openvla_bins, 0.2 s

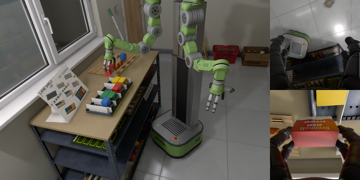R -219 -197 1729, -7 78 62, -35 56 -75, 92, tips 19 -55 147, 18 54 147, -18 54 147, -18 -55 147. L 500 83 1239, 10 82 56, -63 49 -61, 126, tips 18 74 147, 18 -74 147, -18 -74 147, -18 74 147. Base. Camera 957, -10 -82 -56

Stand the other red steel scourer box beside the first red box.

131 148 90 128 125 127 157 128 128 128 128 128 128 128 128 128 128 128 128 128 128 128 128 128 128 255 128 128 128 128 128 128 128 128 128 128 128 128 128 128 128
